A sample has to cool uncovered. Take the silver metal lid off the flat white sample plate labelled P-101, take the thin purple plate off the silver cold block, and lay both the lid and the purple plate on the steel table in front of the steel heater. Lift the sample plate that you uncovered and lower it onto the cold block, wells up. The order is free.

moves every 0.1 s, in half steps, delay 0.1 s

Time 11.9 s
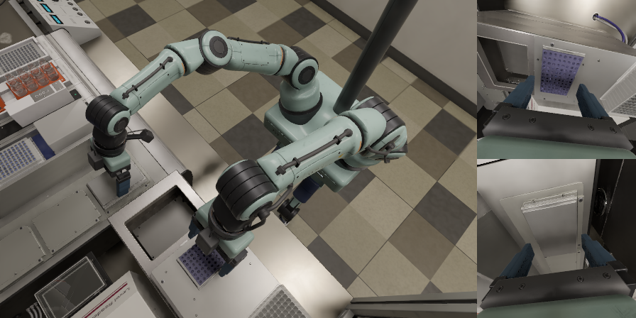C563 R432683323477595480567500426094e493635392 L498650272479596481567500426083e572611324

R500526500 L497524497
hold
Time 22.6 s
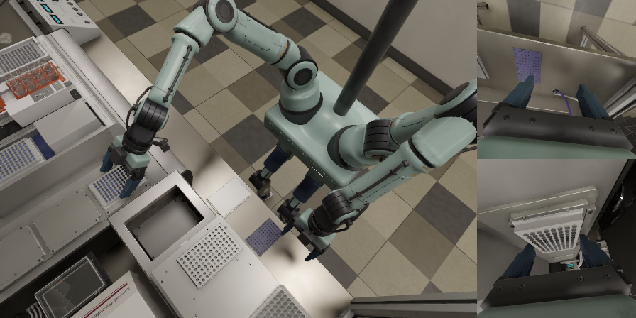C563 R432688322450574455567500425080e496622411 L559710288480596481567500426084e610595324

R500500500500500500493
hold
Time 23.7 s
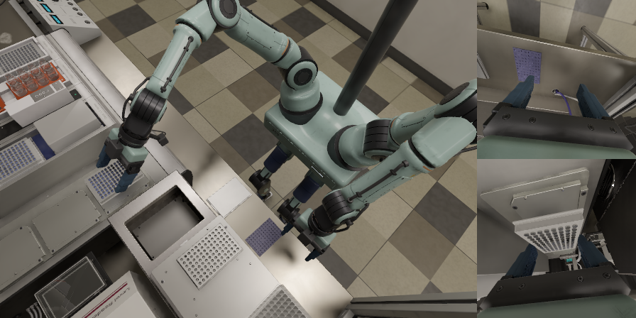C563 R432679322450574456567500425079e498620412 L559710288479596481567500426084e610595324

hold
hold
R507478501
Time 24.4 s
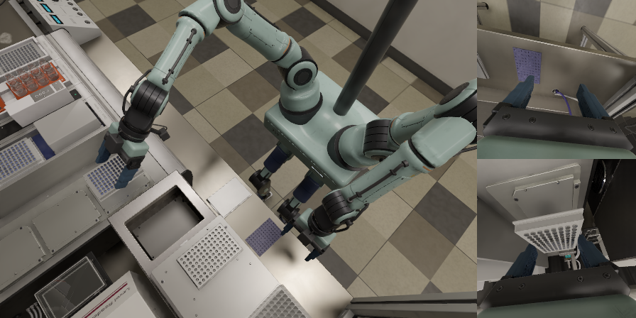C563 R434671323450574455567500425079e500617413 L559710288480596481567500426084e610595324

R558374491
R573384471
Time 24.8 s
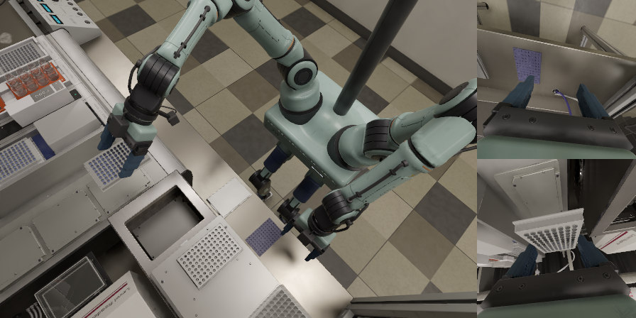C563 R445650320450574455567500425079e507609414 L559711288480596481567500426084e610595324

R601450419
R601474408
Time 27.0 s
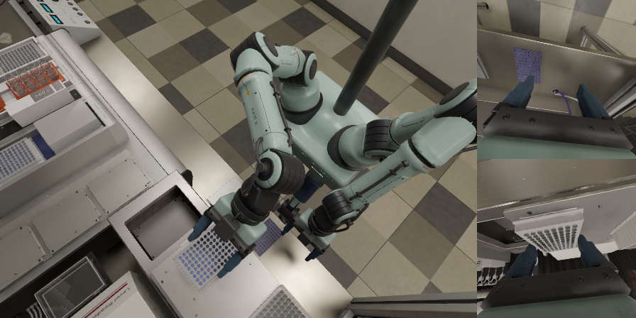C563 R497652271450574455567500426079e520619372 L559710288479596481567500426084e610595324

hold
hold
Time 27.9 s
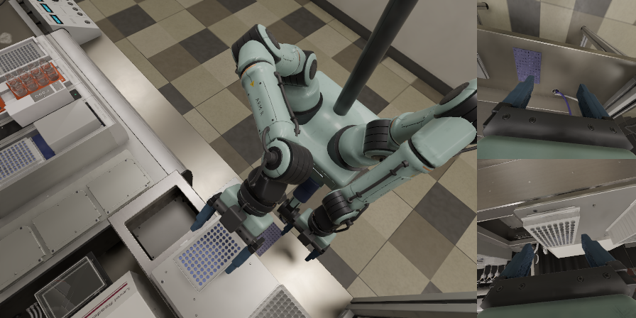C563 R501647275450574455567500426093e520616374 L559711288479596481567500426084e610595324

R546474596
R547478597
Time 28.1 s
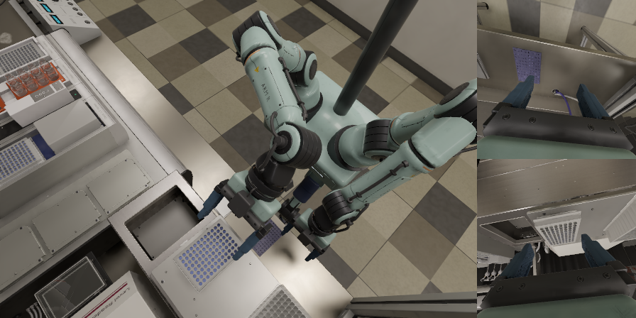C563 R504644282450574455567500426093e520612380 L559711288479596481567500426084e610595324

R542482587e505458579
R533486567
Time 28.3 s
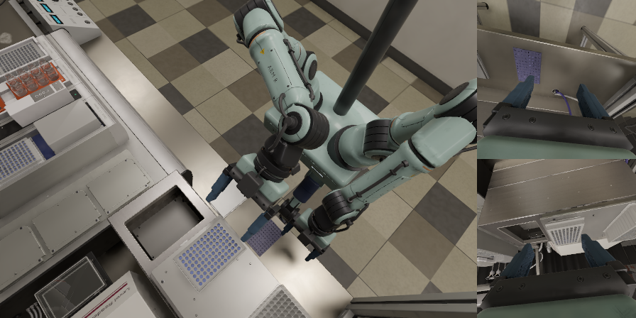C563 R508642290450574454567500426093e521607387 L559710288479596481567500426084e610595324

R520492544
R511496524
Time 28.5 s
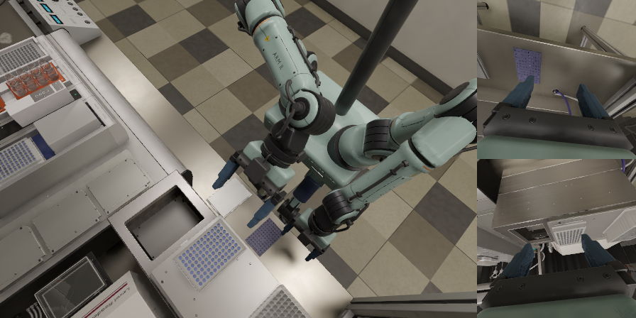C563 R510641296450574455567500426093e521603395 L559710288479596481567500426084e610595324

hold
hold
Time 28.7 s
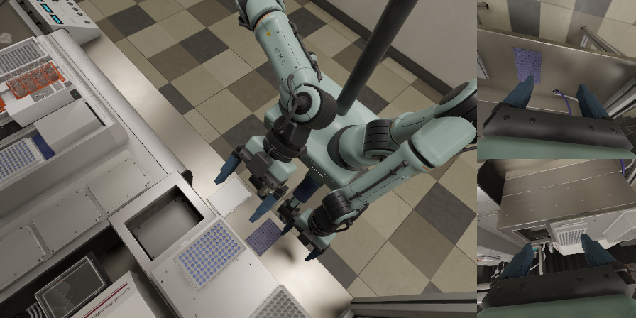C563 R511641297450574455567500426093e521603396 L559710288479596481567500426084e610595324

hold
hold
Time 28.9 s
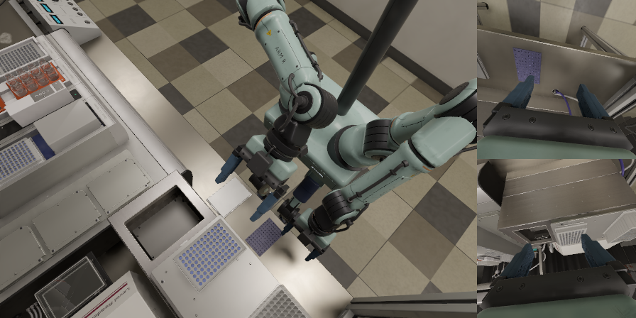C563 R511641297450574455567500426093e521603396 L559711288480596481567500426084e610595324

hold
hold
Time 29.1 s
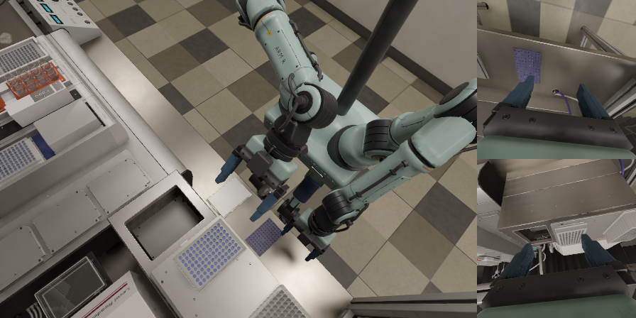C563 R511641297450574455567500426093e521603396 L559711288480596481567500426084e610595324

hold
hold
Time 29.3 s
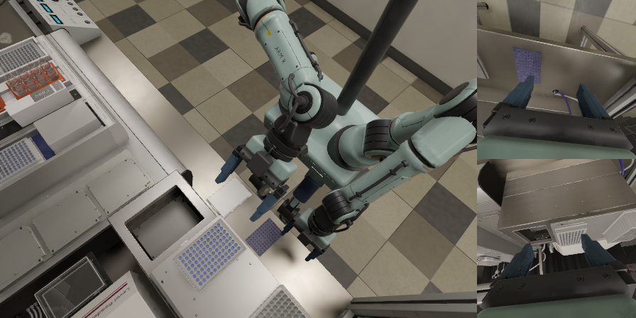C563 R511641297450574455567500426093e521603396 L559710288480596481567500426084e610595324

hold
hold
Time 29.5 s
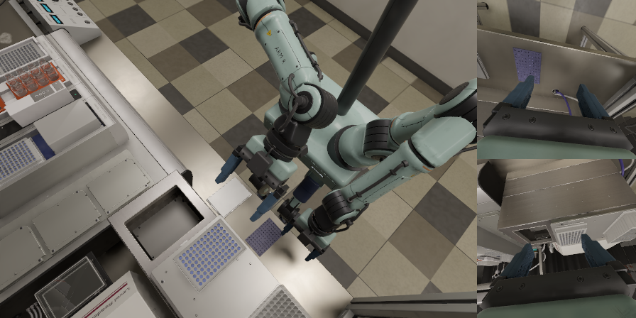C563 R511641297450574455567500426093e521603396 L559710288480596481567500426084e610595324

done
